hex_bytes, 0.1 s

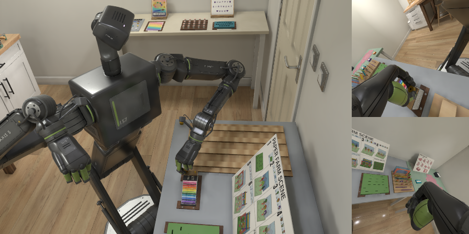R -295 649 565, 0 100 0, 69 0 -72, 0, tips 21 44 80, 18 46 124, 6 44 74, -10 40 66, -22 38 60. L -34 996 892, 1 100 0, 71 0 70, 12, tips 15 -32 124, 23 -57 125, 6 -61 125, -11 -43 56, -22 -42 51. Base. Camera 1069, -5 63 78, 100 7 0

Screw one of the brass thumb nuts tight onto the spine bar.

800800800800800800FFF8008008008008008008008008008008008008008008007F880880A8047FF942FFF800800800800800800800800800800800800800800800800800800
